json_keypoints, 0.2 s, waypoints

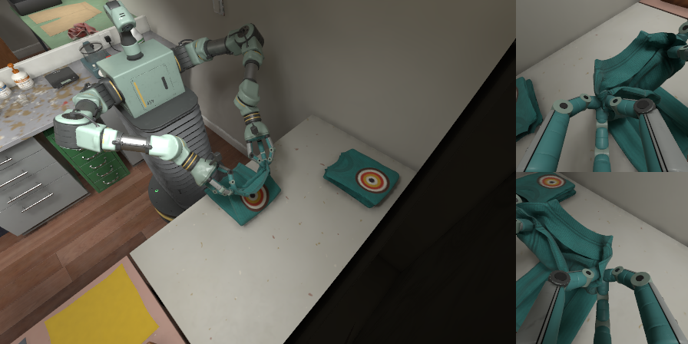R 720 -83 161, 70 34 -62, 26 -94 -23, 1, tips 0 -11 143, 6 5 141, -6 5 141. L 717 77 163, 70 -33 -63, -25 -94 22, 2, tips 0 10 143, 7 -5 142, -7 -4 142. Base. Camera 1178 -336 901, -48 39 -78, 68 73 -6
{"right": {"points": [635.9, -124.3, 235.8, 717.4, -73.0, 163.5, 722.8, -92.9, 158.6], "thumb": [0.0, -10.6, 143.2], "index": [5.7, 4.6, 141.2], "middle": [-6.0, 5.1, 141.4]}, "left": {"points": [632.3, 116.4, 238.3, 713.9, 66.4, 165.1, 719.3, 87.2, 160.2], "thumb": [0.0, 10.3, 143.2], "index": [7.0, -4.6, 141.6], "middle": [-7.1, -4.3, 141.8]}, "base": [0.0, 0.0, 0.000]}

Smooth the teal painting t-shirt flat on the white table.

{"right": {"points": [608.0, -121.7, 218.0, 687.1, -64.6, 145.3, 696.6, -103.0, 136.8], "thumb": [0.0, 11.3, 128.5], "index": [-18.8, -10.4, 119.3], "middle": [18.1, -10.4, 120.4]}, "left": {"points": [604.0, 112.0, 220.1, 683.9, 56.3, 146.9, 692.9, 95.5, 138.5], "thumb": [0.0, -12.6, 128.0], "index": [-18.9, 11.3, 118.7], "middle": [18.2, 10.3, 120.0]}, "base": [-0.3, 0.0, 0.000]}
